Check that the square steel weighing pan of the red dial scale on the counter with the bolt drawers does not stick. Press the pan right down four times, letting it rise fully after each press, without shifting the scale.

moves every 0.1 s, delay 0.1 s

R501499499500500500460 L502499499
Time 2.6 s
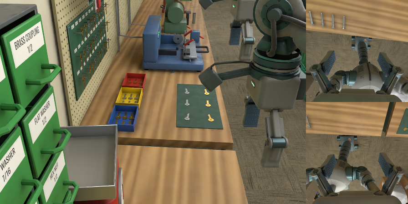C529 R553567435501600501499499600096e615551466 L544576355500600500499500600096e605553312

R494502497500500502460
R482508493500499504460e481509503
R468515489499498507460e469515505
R457519486498498509460e465518502
R452520484499498510460 L500499500
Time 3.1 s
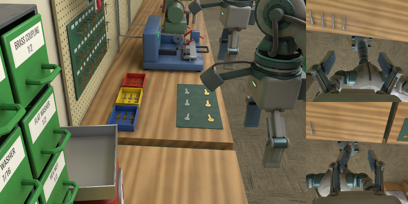C529 R540573431492600500497500600033e605556467 L545577355500600500499500600096e605553312

R451520483499497511467
R452519482499497511500
R451518482498497511500e471516487
R450518482498498512500e471518486
R450519483498498512500e474517484
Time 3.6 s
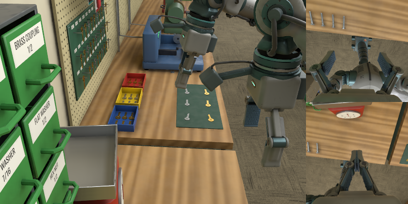C529 R512584422473596497492501600000e590564460 L545576355500600500499500600096e605553312

R451519483499497511500
R451518483499497512500
R451520483499498512500
R452521483499498512500
R453523483499497512500
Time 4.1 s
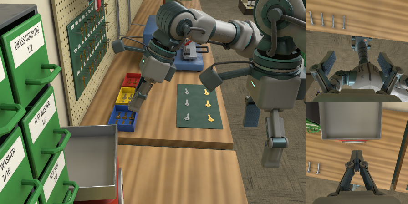C529 R487595414457590494488501599000e580572452 L545576355500600500499500600096e605553312

R454525484499497512500
R456529485498498512500
R459532487498498512500
R468530490499498510500
R479524493500498508500
